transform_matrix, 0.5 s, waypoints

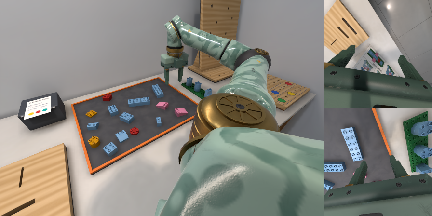R 325 -650 84, -1 -1 -100, -76 -65 1, 58. L 510 110 237, 1 0 -100, 0 100 0, 110. Base. Head -73 39. Camera 206 -82 389, 23 -74 -64, -96 -29 0
right matrix: 0.653 -0.758 -0.006 0.325 -0.758 -0.652 -0.014 -0.650 0.007 0.014 -1.000 0.084; gripper: 0.058
left matrix: -1.000 -0.002 0.007 0.510 -0.002 1.000 -0.004 0.110 -0.007 -0.004 -1.000 0.237; gripper: 0.110
base: 0.000 0.000 0.000
head: -1.273 0.688

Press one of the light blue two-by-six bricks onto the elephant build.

right matrix: 0.600 -0.800 -0.005 0.400 -0.800 -0.600 -0.010 -0.639 0.005 0.010 -1.000 0.052
left matrix: -1.000 -0.002 0.006 0.511 -0.002 1.000 -0.004 0.110 -0.006 -0.004 -1.000 0.236
